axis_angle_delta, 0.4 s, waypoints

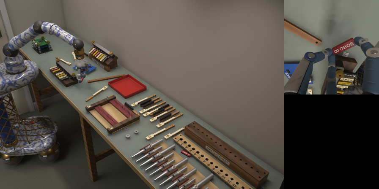R 412 -468 76, -1 0 -100, -97 24 1, 39, tips 0 -7 147, 57 33 149, -8 5 147. Base. Camera -274 -2200 1153, 47 67 -57, 81 -58 -2

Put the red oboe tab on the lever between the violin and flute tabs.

position: -2.9 4.5 4.0; rotation: -0.02 -0.02 1.00 8.9; gripper: 2.4; thumb: 0.0 0.3 -0.1; index: -1.3 -0.8 0.1; middle: 0.3 0.1 -0.1
base: 0.0 0.0 0.0
